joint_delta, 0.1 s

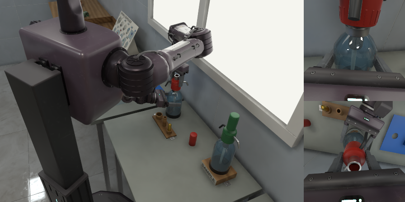R joints 94 13 -109 63 -76 11 156, 587 -94 222, 0 0 -100, 26 96 0, 53. L joints 49 13 -109 60 34 -5 -111, 593 -101 104, 70 -68 -21, -70 -72 0, 87. Torso joints 859. Base. Camera -394 -595 927, 66 44 -61, 57 -82 2

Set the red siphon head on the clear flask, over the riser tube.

R499502501502500499502513 L500501500503503499498485 B500500500
